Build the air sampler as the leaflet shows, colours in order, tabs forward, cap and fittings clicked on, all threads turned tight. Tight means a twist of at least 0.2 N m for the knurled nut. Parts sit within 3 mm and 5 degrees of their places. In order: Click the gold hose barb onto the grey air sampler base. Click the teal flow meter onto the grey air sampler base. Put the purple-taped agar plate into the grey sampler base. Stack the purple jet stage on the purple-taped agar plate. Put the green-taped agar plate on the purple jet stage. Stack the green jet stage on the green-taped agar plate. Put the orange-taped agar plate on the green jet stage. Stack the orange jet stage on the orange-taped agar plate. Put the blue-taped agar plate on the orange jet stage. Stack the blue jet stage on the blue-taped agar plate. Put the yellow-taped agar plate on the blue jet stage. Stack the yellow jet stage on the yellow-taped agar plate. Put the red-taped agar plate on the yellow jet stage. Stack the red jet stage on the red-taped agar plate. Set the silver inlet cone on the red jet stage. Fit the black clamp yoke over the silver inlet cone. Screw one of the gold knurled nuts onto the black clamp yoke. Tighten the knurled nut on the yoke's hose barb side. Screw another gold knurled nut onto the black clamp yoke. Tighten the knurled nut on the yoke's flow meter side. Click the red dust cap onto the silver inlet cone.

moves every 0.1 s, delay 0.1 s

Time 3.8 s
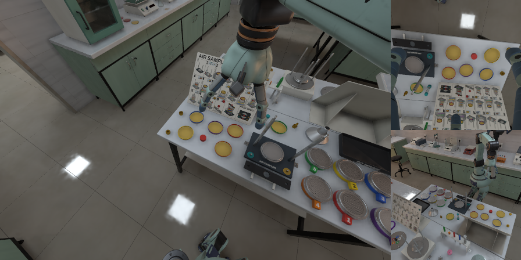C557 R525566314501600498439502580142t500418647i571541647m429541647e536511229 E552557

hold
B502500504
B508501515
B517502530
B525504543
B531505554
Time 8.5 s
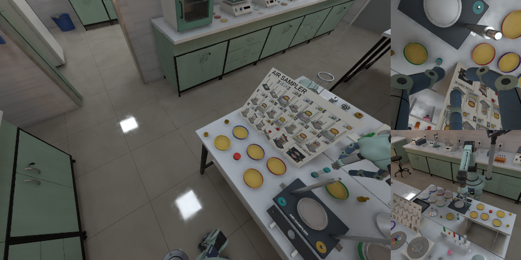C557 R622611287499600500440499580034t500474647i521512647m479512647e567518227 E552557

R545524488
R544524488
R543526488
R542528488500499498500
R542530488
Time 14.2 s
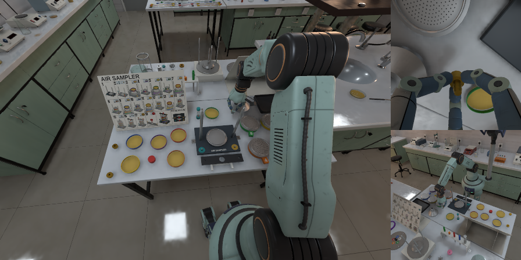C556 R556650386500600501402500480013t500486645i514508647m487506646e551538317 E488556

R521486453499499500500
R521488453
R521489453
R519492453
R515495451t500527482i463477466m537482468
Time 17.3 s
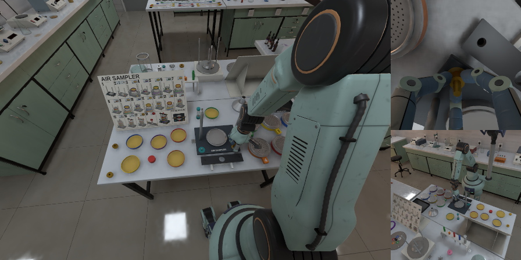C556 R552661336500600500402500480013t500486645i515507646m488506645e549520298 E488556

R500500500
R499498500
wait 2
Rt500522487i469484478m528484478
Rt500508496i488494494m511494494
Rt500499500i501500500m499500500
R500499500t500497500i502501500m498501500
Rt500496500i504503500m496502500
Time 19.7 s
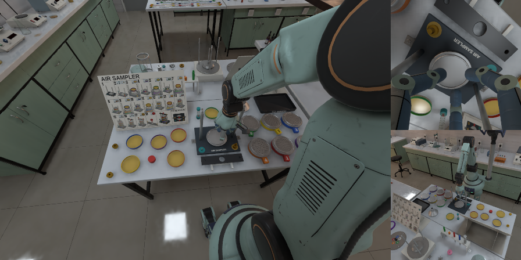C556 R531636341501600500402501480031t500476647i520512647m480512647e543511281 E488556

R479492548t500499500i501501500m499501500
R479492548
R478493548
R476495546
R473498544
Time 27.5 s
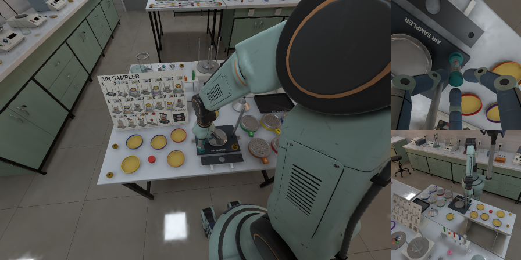C556 R508643331500600500402500480026t500479646i518511646m482510646e535513282 E488556

R499485499t500498501
R491479499500501500500t500491500i508505500m492505500
R476477498500504500500i507504500
R464484499500505500500t500490500i509505500m491506500
R455495504500506501500t500489500i510506500m490506500
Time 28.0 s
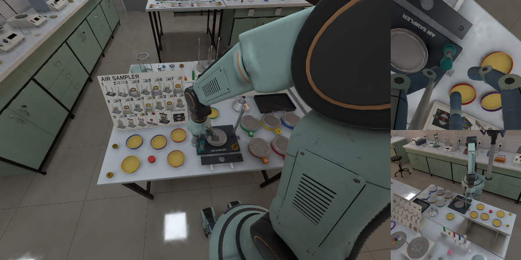C556 R501633330500600501401500484043t500470646i525514646m475514646e536511277 E488556

R453506509499507501500t500490500i510506500m491505500
R453512512499507500500t500486500i513508500m487507500
R454516512500506501500t500492500i508505500m492504500
R454517511500506501500t500484500i514508500m485508500
R455518511500506501500
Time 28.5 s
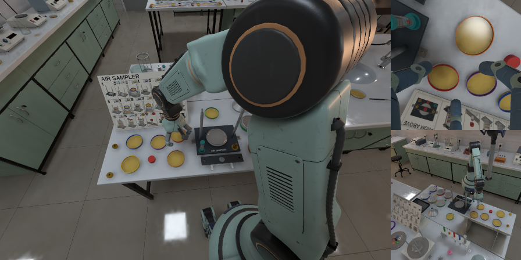C556 R476638335501600500400501496075t500454647i539523646m461522647e523518286 E488556

R456521511500505501500
R460523510501505501500i504502500
R465526509501504501500m499501500
R474524506500503501500
R486520504
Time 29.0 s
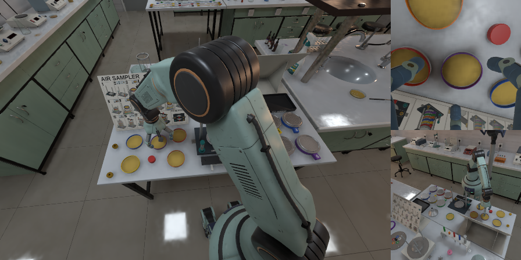C556 R454651341501600500400501505098t500443647i549528647m451528647e506532295 E488556

R494513502
R498506501
hold
hold
hold
R499510503
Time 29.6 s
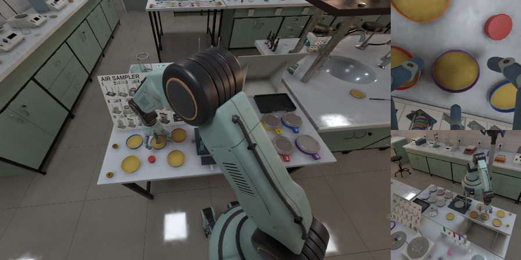C556 R451655342500600500400500506098t500443647i549528647m451528647e502537298 E488556

R497519506t500506500i496497500m504498500
R497521506
R499518503t500505500i496498500m504498500
R501511500t500503500i495498500m504498500
Rt500504500i495498500m504498500
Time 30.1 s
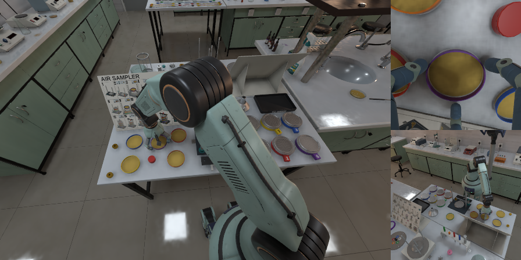C556 R450664344500600500400500506089t500448647i546526647m454527647e499543301 E488556

R500501500t500504500m504498500
Rt500501500i499499500m501499500
R500498500t500504500i493496500m507496500
R501490499t500509499i487493499m512493499
R505481497500501500500t500512499i484491498m516491498
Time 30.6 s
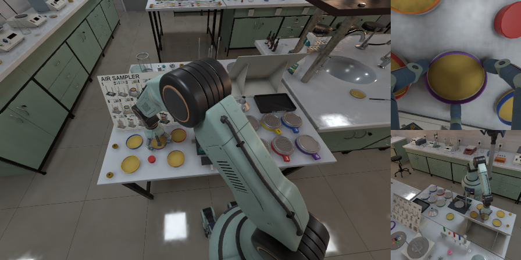C556 R451664343500600500400500506086t500450647i544525647m455526647e499543301 E488556

R516474491500502500500
R527471484500502500500
R534470480500503500500
R537471479500503500500
R539473479500503499500
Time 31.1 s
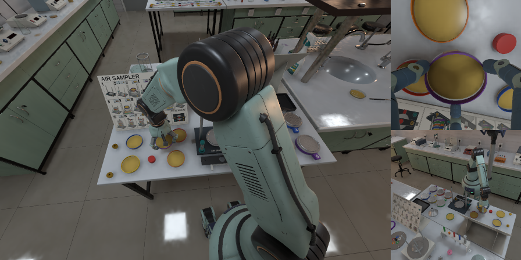C556 R463649336499600501401499510083t500451647i543525647m456525647e509529294 E488556

R541474479499503499500
R543476479499503499500
R544480481499503499500
R546484482499504499500
R548488484499504499500
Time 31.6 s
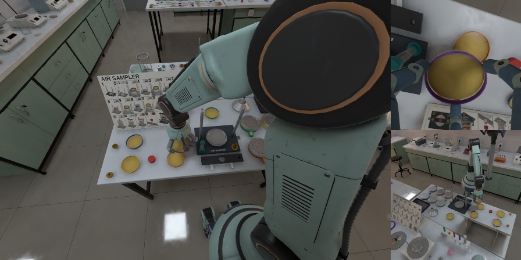C556 R486636325499600501401499516083t500451647i543525647m456525647e527514280 E488556

R550493488500503499500
R551497494500503499500
R552499503499504499500
R548499512500504499500
R540500526500503499500
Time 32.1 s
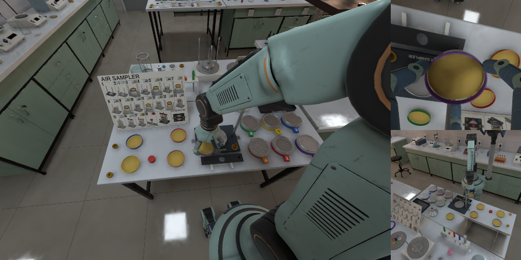C556 R514633322499600500403499523083t500451647i543525647m456525647e541507270 E488556

R531502539500503499500
R524508547500503499500
R517515546500502499500
R511526537500502499500
R507534526
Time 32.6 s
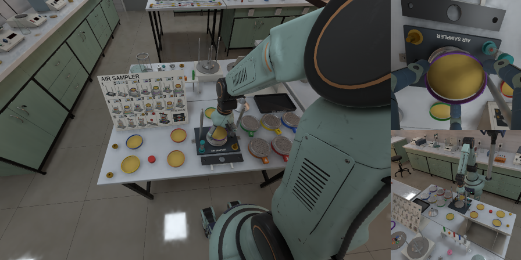C556 R528638343499600499404499528083t500451647i543525647m456525647e542512282 E488556

R504531515
R501522506
R500511501
hold
R500500501501500500500
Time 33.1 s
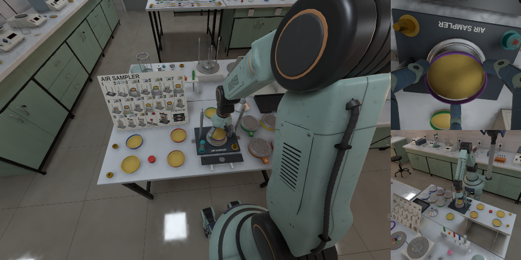C556 R529650348500600499404500529083t500451647i543525647m456525647e540519295 E488556

hold
R500501500
R499509500m516493498
R499517500
R499517500
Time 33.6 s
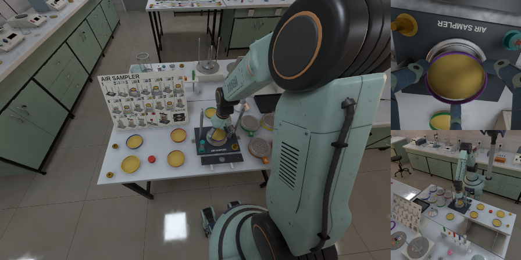C556 R529653348500600500404500529083t500451647i543525647m456525647e540520296 E488556

R500511500t500508499i488494499m512494499
R500505500t500503500i496498500m504498500
Rt500499500i501501500m499500500
Rt500497500i503502500m497501500
Rt500495500i504502500m496502500
Rt500493500i505503500m495503500
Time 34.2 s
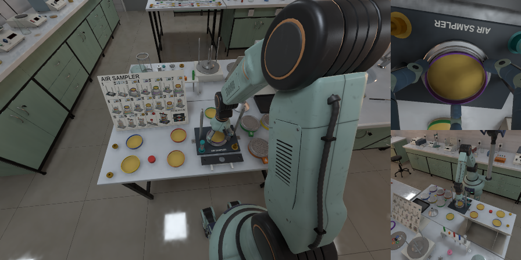C556 R529657348500600500404500529087t500449647i545526647m455526647e539522299 E488556

Rt500495500i503502500m497502500
R500498500t500498500m499501500
R501489499
R502480497
R510475487500499500500
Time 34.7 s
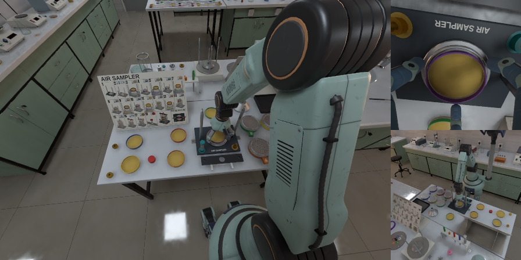C556 R529655348500600500404500529097t500444647i548528647m451528647e539521298 E488556

R519475476500498500500
R527477469500497500500
R532479466499497500500
R536482466499497499500
R540485468500497499500
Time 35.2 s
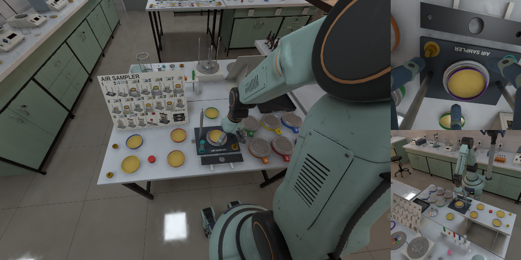C556 R540642335499600501403499525097t500444647i548528647m451528647e545511281 E488556

R544488472499498499500
R547491477499498499500
R550495486
R553498493
R554501500
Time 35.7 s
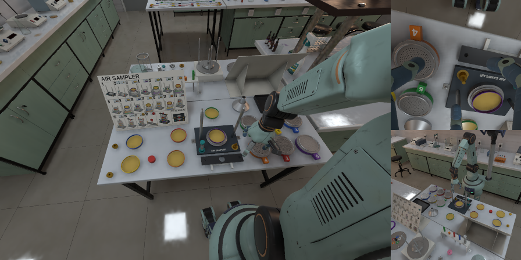C556 R564636322499600501402499521097t500444647i548528647m451528647e550506267 E488556

R554501503
R554500505
R554499506
R554498506
R554497505t500497500i503502500m497501500
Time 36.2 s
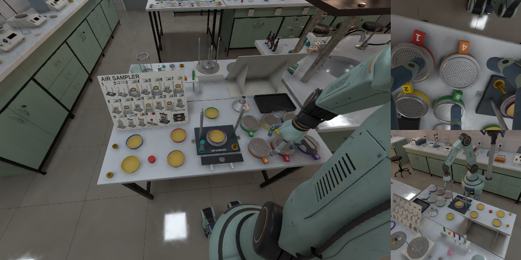C556 R593635322499600500402499521097t500444647i548528647m451528647e559509275 E488556

R554498505
R554499505t500494500i505503500m495503500
R554502505t500490500i509505500m492505500
R553505505
R553510505500499499500
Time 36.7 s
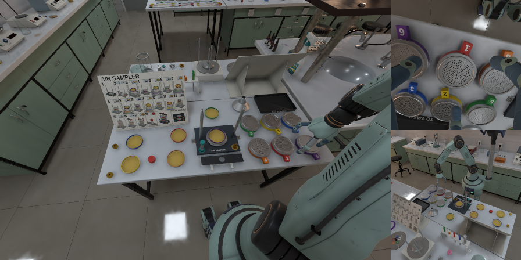C556 R623635325499600500402499521108t500438647i554531647m446531647e573515282 E488556

R551515505
R547519505
R542521505
R530519504
R517514502
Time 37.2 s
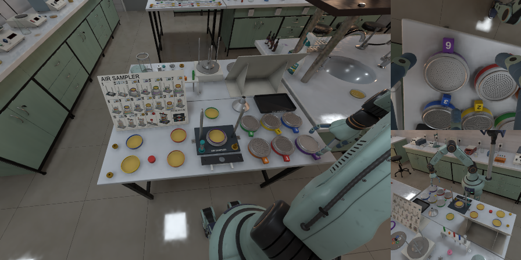C556 R649643327499600500402499520120t500432647i559534647m442534647e592527289 E488556

R507508501
hold
hold
hold
R497505506
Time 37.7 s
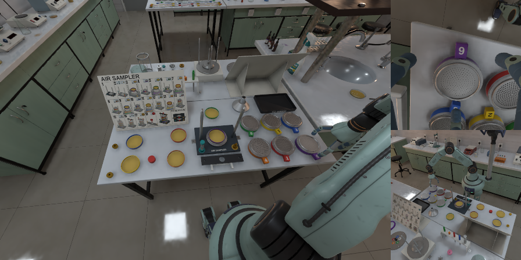C556 R654647328499600500402499520120t500432647i559534647m442534647e596530291 E488556

R494510513
R491516519
R489520522
R492523517
R496525509
